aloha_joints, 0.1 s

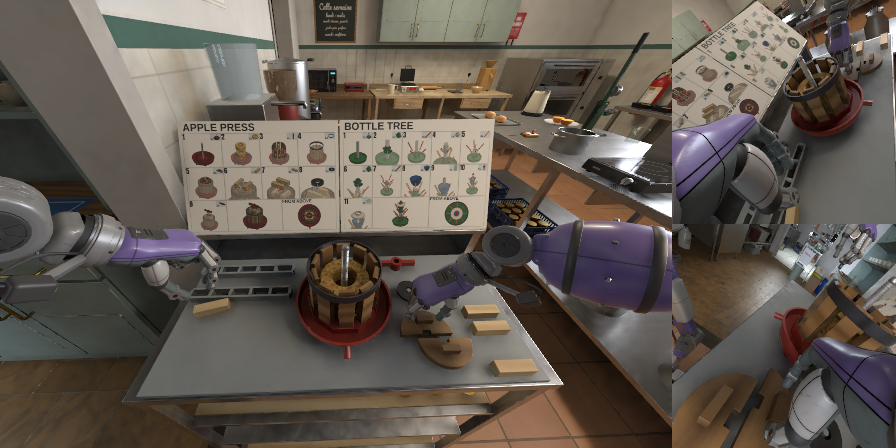R joints 85 81 -92 112 113 -48 -65, 355 -268 51, 0 0 -100, 18 98 0, 31, tips 15 15 124, 15 78 125, 6 43 75, -10 40 67. L joints 119 70 -102 123 95 -50 -3, 417 167 198, 0 0 -100, -57 82 0, 22, tips 15 -28 125, 24 -65 125, 7 -66 125, -10 -40 66. Torso joints 493. Base. Head -12 38. Camera 136 -18 518, 77 -16 -61, -21 -98 0
[2.080, 1.214, -1.774, 2.151, 1.655, -0.875, -0.045, 0.23, 0.015, -0.028, 0.125, 0.024, -0.065, 0.125, 0.007, -0.066, 0.125, -0.010, -0.040, 0.066, 1.485, 1.410, -1.598, 1.952, 1.969, -0.839, -1.137, 0.32, 0.015, 0.015, 0.124, 0.015, 0.078, 0.125, 0.006, 0.043, 0.075, -0.010, 0.040, 0.067, 0.493, 0.000, 0.000, 0.000, -0.210, 0.662]

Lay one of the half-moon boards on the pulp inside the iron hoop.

[2.079, 1.214, -1.774, 2.151, 1.655, -0.875, -0.045, 0.23, 0.015, -0.028, 0.124, 0.024, -0.065, 0.125, 0.007, -0.066, 0.125, -0.010, -0.040, 0.065, 1.469, 1.401, -1.606, 1.941, 1.968, -0.820, -1.152, 0.32, 0.015, 0.015, 0.124, 0.015, 0.078, 0.125, 0.006, 0.043, 0.074, -0.010, 0.040, 0.067, 0.493, 0.000, 0.000, 0.000, -0.208, 0.663]
